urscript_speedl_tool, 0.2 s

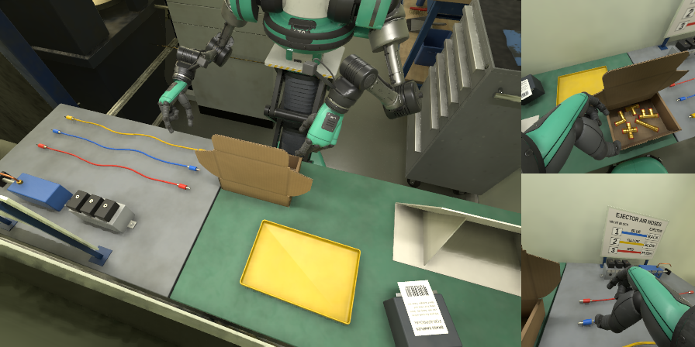R -278 614 590, 15 83 -54, -70 -30 -65, 35, tips 15 12 125, 15 81 126, 6 43 74, -10 41 66, -21 39 59. L 90 550 464, -35 86 37, 23 -31 93, 35, tips 15 -12 124, 15 -81 125, 7 -44 74, -10 -41 66, -22 -39 60. Base. Camera 783, -3 84 55, 100 3 0

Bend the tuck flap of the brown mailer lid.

speedl(in_tool([0.197, 0.087, -0.025, 0.57, -0.26, -0.13]), a=5) # right
rq_move(161) # right
set_thumb([0.000, 0.000, 0.000]) # right
set_index([0.000, 0.000, 0.000]) # right
set_middle([0.000, 0.000, 0.000]) # right
set_ring([0.000, 0.000, 0.000]) # right
set_little([0.000, 0.000, 0.000]) # right
speedl(in_tool([-0.042, -0.085, -0.194, 0.08, 0.19, 0.08]), a=5) # left
rq_move(160) # left
set_thumb([0.000, 0.000, 0.000]) # left
set_index([0.000, 0.000, 0.000]) # left
set_middle([0.000, 0.000, 0.000]) # left
set_ring([0.000, 0.000, 0.000]) # left
set_little([0.000, 0.000, 0.000]) # left
set_base([0.000, 0.000, 0.00])
